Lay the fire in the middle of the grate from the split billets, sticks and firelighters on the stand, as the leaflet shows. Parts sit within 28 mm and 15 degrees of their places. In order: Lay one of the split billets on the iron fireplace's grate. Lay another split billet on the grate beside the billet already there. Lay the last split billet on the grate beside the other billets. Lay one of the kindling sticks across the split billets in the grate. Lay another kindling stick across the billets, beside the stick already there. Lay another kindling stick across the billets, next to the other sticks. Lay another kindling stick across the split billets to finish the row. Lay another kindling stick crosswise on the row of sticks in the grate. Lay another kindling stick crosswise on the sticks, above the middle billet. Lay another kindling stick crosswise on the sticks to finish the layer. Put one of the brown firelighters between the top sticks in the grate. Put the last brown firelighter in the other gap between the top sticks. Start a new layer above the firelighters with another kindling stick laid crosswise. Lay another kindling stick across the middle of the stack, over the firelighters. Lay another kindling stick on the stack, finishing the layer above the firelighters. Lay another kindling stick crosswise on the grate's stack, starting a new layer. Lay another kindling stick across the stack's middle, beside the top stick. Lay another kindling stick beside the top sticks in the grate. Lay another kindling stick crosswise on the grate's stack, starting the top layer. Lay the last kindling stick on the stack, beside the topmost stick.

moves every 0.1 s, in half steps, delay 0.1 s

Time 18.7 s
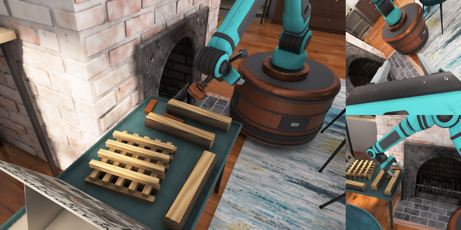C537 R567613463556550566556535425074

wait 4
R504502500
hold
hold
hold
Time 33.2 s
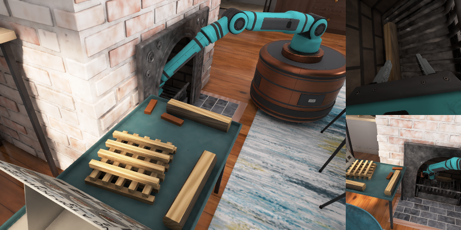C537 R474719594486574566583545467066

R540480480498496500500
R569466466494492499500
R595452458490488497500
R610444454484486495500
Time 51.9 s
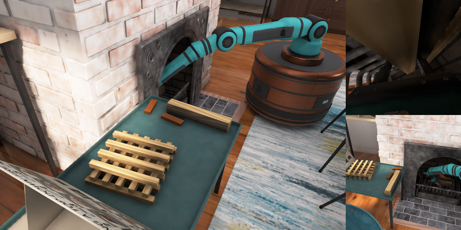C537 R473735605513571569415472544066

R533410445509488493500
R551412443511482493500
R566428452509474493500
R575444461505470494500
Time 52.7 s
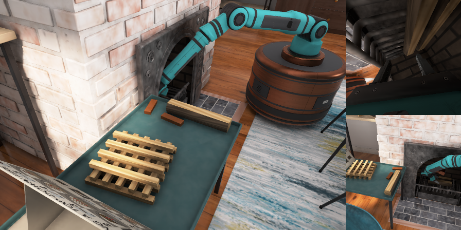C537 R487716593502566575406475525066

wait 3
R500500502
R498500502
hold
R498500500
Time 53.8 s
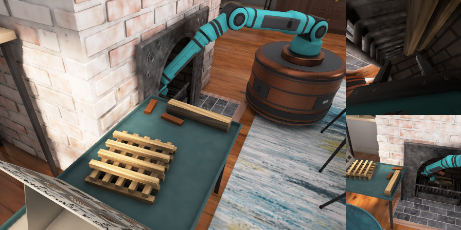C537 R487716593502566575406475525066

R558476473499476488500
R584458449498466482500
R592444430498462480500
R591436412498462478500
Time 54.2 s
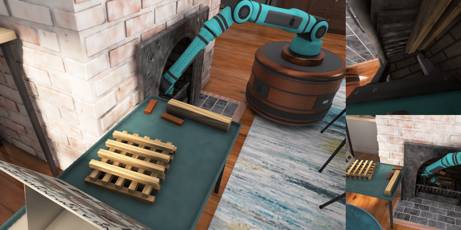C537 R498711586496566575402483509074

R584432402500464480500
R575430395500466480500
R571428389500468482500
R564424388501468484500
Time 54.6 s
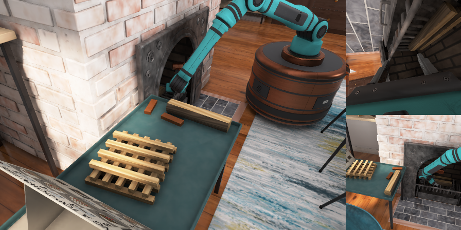C537 R511699569488567573401494488074

R560424386501470486500
R554422385501470488500
R548422383499468488500
R542418382499468488500
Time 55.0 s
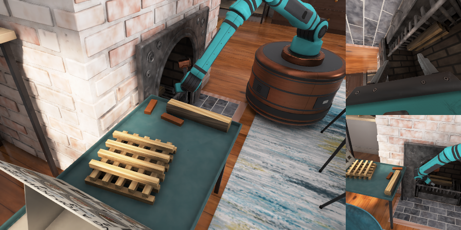C537 R521687550480568571404502471074

R536418382499468490500
R532416381499468490500
R528416379497466492500
R522414380497466492500
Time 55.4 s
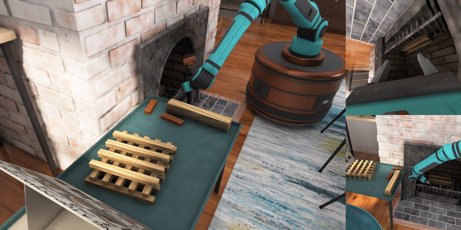C537 R526673530471570566412508453074

R517416378497468494500
R515416376497468494500
R513418374498468496500
R513420372498468496500
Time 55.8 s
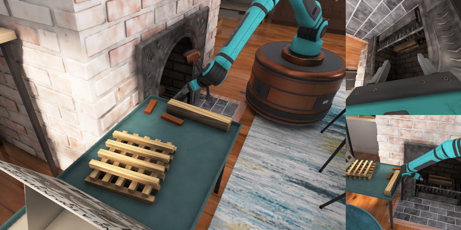C537 R529659510462571559423510437074

R511424369498470498500
R508430367500470498500
R508436363500470498500
R506450359500470498500
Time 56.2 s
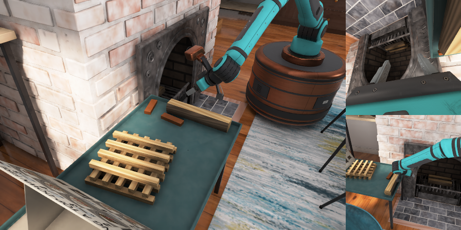C537 R531647488453572551435511425074

R508466357500468496500
R506490363502470496500
R507506377504472496500
R504516411504480498500
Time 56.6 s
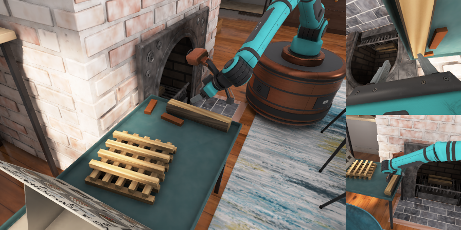C537 R532643465447573543449514415074

R503512448502488498500
hold
R501502494
hold
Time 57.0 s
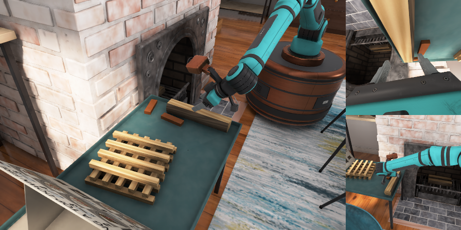C537 R532645458446573541454516413074

hold
hold
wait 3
R504498502
hold
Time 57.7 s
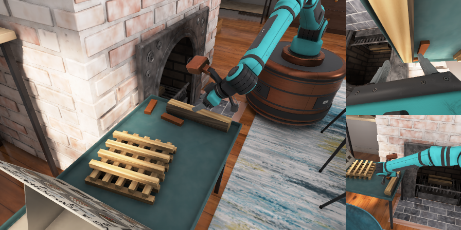C537 R532645458446573541454515413074

hold
hold
hold
R502528500
R502554500
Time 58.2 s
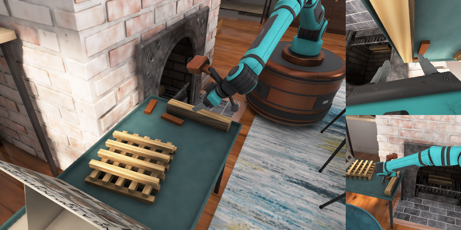C537 R532646458446573541454515412074

R502572500
R502570500
R502554500
R502542500
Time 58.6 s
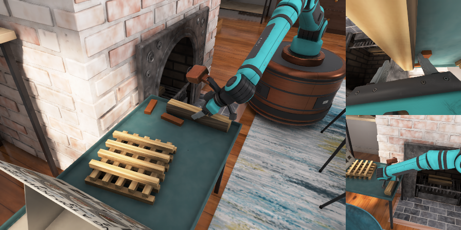C537 R533657458446573541454515413074

R502526500
hold
hold
R500500502498500500470
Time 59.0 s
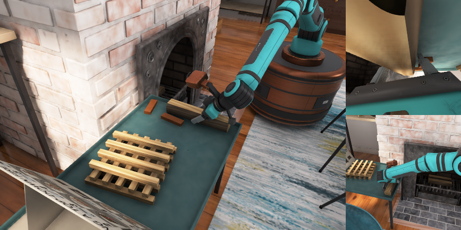C537 R533660458446573541454515413074

hold
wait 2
R502496500
R502482500
R502462502500502500500
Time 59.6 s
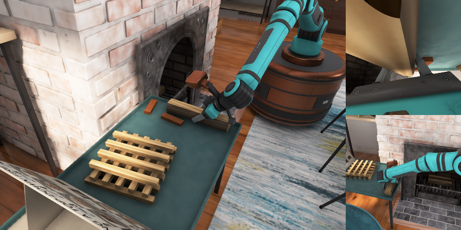C537 R533660458446574541454515412057

R501440512500504502500
R500428526500506502500
R501430552500512502500
R499438578498518504500
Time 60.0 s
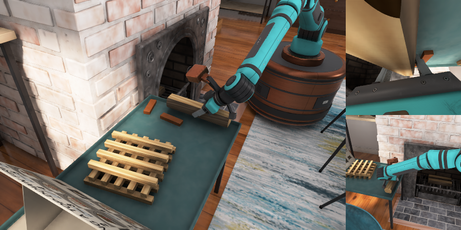C537 R532652460447573542452515414057

R497456607499524506500
R495474625499528506500
R494494635499532506500
R492506639501534508500
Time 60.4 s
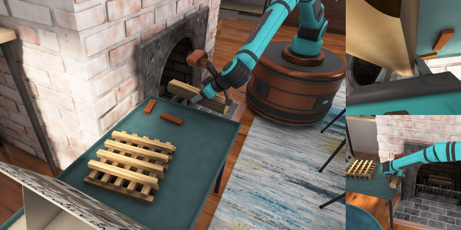C537 R531645478451573548440512421057

R490522639501534510500
R490532635501534512500
R487544632503534514500
R485550626503534516500
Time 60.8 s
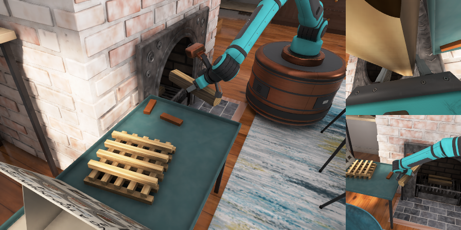C537 R529649500457570557425508434057

R484552614503530516500
R484548596503526514500
R489532563503516510500
hold
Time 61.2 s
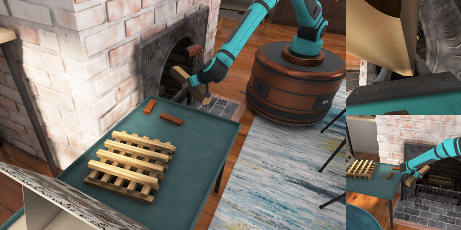C537 R526657518462566565415502448057

hold
hold
hold
R494514525501508506500
R487530553503516510500
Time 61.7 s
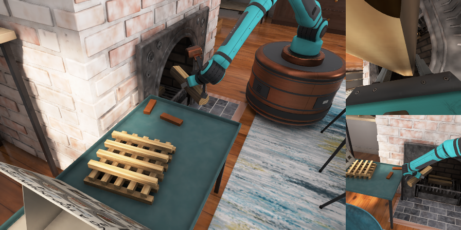C537 R526659521462565566414501449057

R477550584503524514500
R473560601503526516500
R472566611504528518500
R470568613504528520500
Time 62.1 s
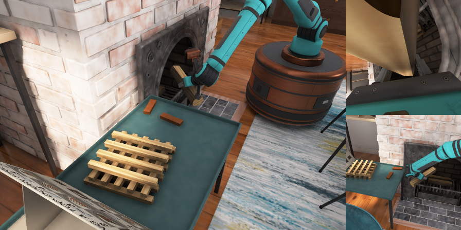C537 R522667535466561571408494461057

R468566615504528520500
R466566615504528520500
R464562616504528518500
R462562618501528516500
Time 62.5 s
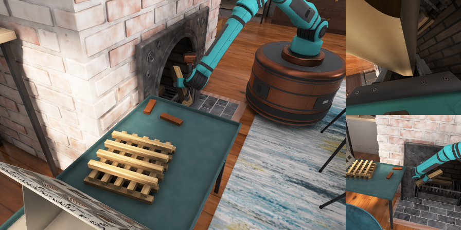C537 R516679554472557577404484477057

R458558616501528516500
R456558614501526514500
R452558613501528514500
R449560611501528514500
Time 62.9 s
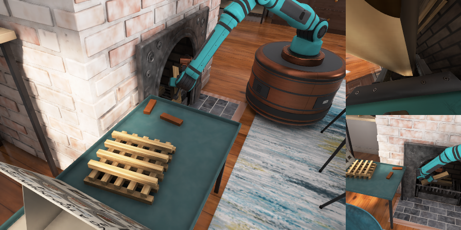C537 R509689573480554582403476492057

R447560609501530512500
R443562603501532510500
R439566588498536504500
R440572568496540498500
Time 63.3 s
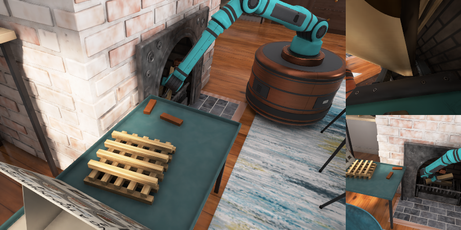C537 R499700591492554584405470510057

R450580543491538491500
R464586525484536483500
R483584508478528478500
R498580500472522476500
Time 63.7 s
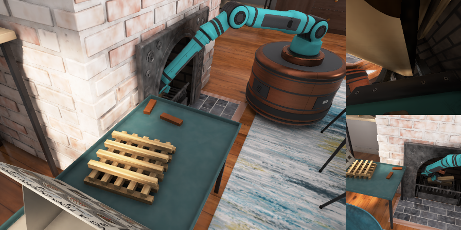C537 R491713598514558580408477533057

R508580497466518477500
R510582501462514479500
R506580505466510483500
R503576506473506490500
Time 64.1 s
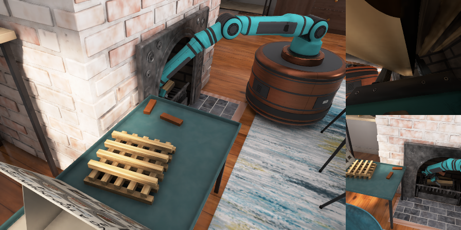C537 R492727598531569565411497545057

R501560506484504495500
R501546506492502499510
R502526502496500500509
R502516500
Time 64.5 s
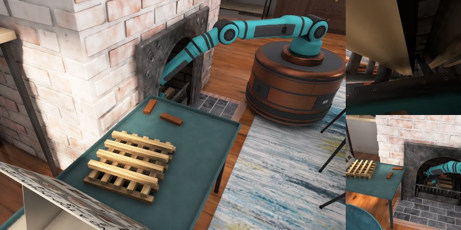C537 R492737599534574558412505546067

R502508500500500500500
hold
hold
R500498498
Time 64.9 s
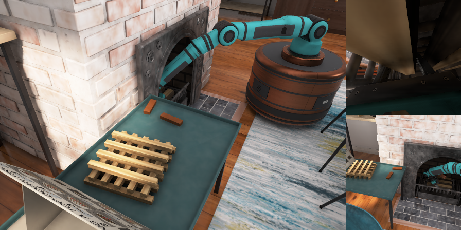C537 R492739599534574558412505546066

R495486488
R488470479
R483440471504498500500
R485414469510494497500
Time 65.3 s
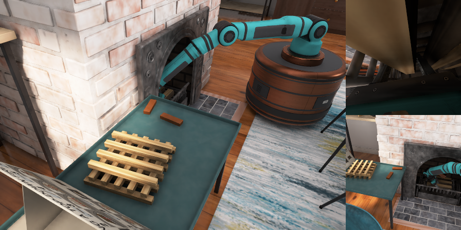C537 R491736597534574558412505546066

R497404470518488496500
R514408473524482496500
R537428483522474496500
R549444492516470497500
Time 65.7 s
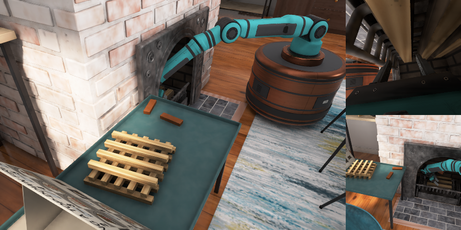C537 R491721592531567567408502540066

R544466498510478497500
hold
R512496499
hold
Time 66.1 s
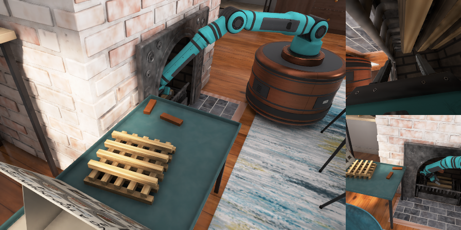C537 R497715591524563574404502529066

R502500502
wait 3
R500500500
hold
hold
R526492494496488500468
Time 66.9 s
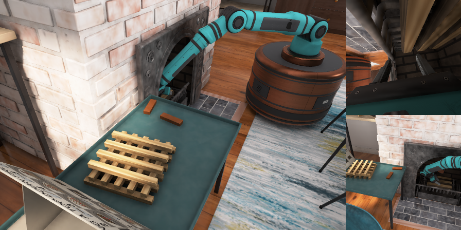C537 R497715591524563574404502529066

R553484483494476503500
R571466462492468503500
R573454441494466503500
R565444420496466502500
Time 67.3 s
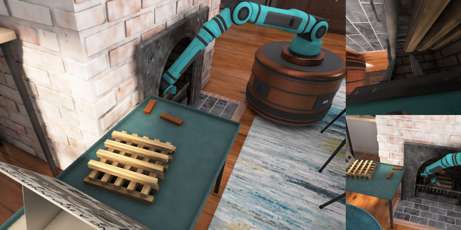C537 R506711586512565575401501514034

R556438405498468502500
R547432394498470502500
R540428388500470502500
R536426386500472502500
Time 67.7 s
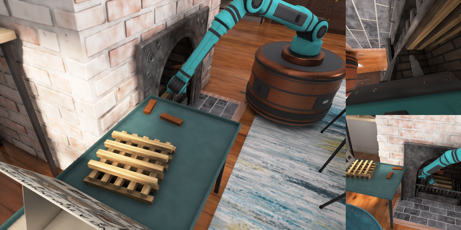C537 R515701570497566575400500496034

R530424385500472504500
R524424385500472504500
R518422384500470502500
R508418387498470500500
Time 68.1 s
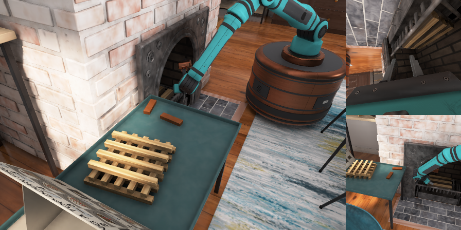C537 R519688551483565574402498479034

R498414388496468498500
R482410391494468497500
R473410394494466495500
R461412395493466493500
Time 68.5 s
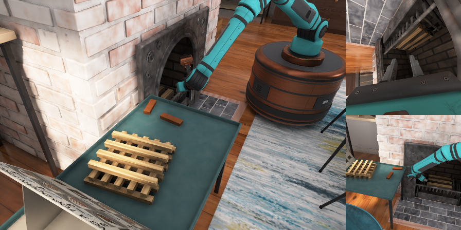C537 R517673532471568568408500462034

R453414396493466493500
R446420392495466494500
R442424391496468496500
R440430389498468498500
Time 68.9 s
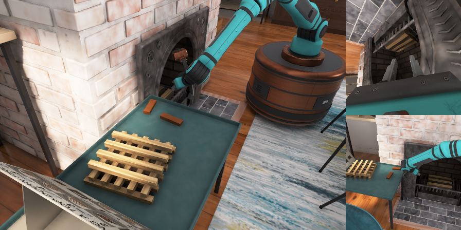C537 R509660514462571560417502445034

R438434387498468500500
R436436387498468500500
R434436387498468502500
R434436387498468502500
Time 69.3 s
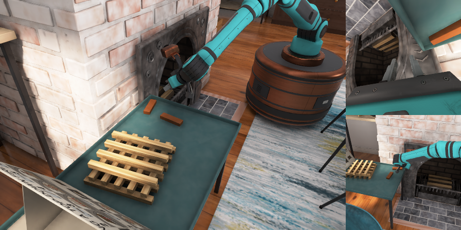C537 R498649495453572551428503430034

R434440389498468504500
R441442397499470506500
R448452412499474506500
R467466443498482504500
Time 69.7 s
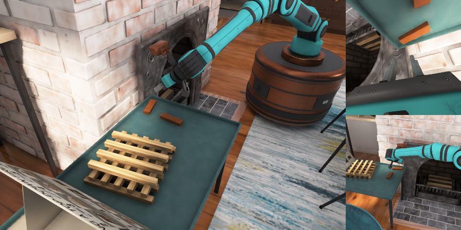C537 R488639477444571542441501419034

hold
hold
R500498498
hold
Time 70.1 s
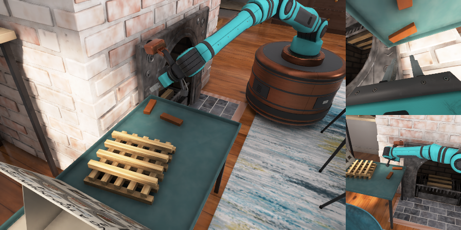C537 R486637474442571539445500417034

hold
B503498503
B510491511
B520482521
B530472532
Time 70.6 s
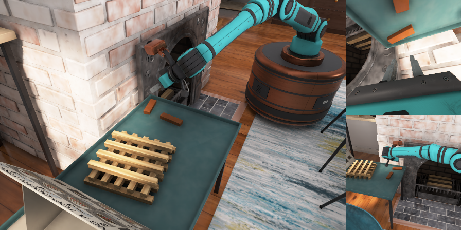C537 R487637468441571538446500416034

B539465541
R502506496 B544462546
B546461548
B545463548
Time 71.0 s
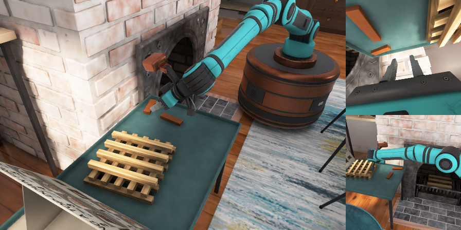C537 R489638428437571531457500410034

B541467544
B534473537
B525480527
B514488516
